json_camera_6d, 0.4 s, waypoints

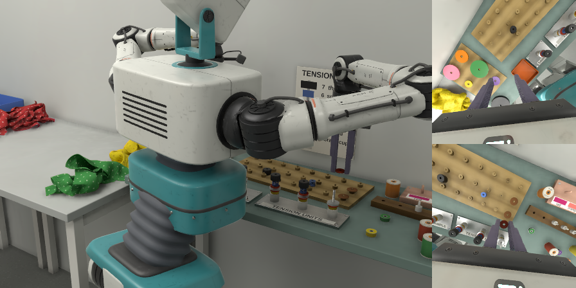R 320 61 1306, 0 94 34, 92 13 -36, 23. L -12 -53 1484, 0 95 32, 23 31 -92, 60. Base. Camera 585, 0 -95 -33
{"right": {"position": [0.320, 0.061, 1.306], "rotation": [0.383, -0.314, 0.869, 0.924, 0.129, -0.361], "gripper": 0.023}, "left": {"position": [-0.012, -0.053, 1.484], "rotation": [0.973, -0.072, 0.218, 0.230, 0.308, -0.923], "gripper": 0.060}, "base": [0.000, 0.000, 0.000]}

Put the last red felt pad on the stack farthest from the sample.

{"right": {"position": [0.296, 0.075, 1.244], "rotation": [0.383, -0.304, 0.872, 0.924, 0.130, -0.361], "gripper": 0.017}, "left": {"position": [-0.013, -0.053, 1.485], "rotation": [0.974, -0.071, 0.217, 0.228, 0.312, -0.922], "gripper": 0.060}, "base": [0.000, 0.000, 0.000]}
